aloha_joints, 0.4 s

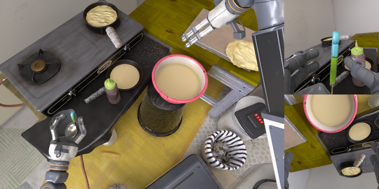R joints 9 125 172 0 -104 -99, 617 -256 455, 35 -6 -93, 1 100 -6, 126, tips 0 -75 146, 12 74 147, -12 74 147. L joints 31 78 85 96 -69 -26, 669 271 247, 79 -62 3, -60 -77 -22, 41, tips 0 30 145, 12 -29 146, -12 -28 146. Torso joints 335. Camera 370 163 878, 35 -25 -90, -55 -84 2
[0.533, 1.364, 0.085, 1.683, -1.212, -0.460, 0.33, 0.000, 0.030, 0.145, 0.012, -0.029, 0.146, -0.012, -0.028, 0.146, 0.150, 2.181, 0.172, -0.002, -1.815, -1.722, 1.00, 0.000, -0.075, 0.146, 0.012, 0.074, 0.147, -0.012, 0.074, 0.147, 0.335]

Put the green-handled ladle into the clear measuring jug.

[0.572, 1.372, 0.077, 1.670, -1.249, -0.446, 0.52, 0.000, 0.042, 0.145, 0.012, -0.041, 0.146, -0.012, -0.041, 0.146, 0.150, 2.181, 0.172, -0.002, -1.815, -1.722, 1.00, 0.000, -0.075, 0.146, 0.012, 0.074, 0.147, -0.012, 0.074, 0.147, 0.335]
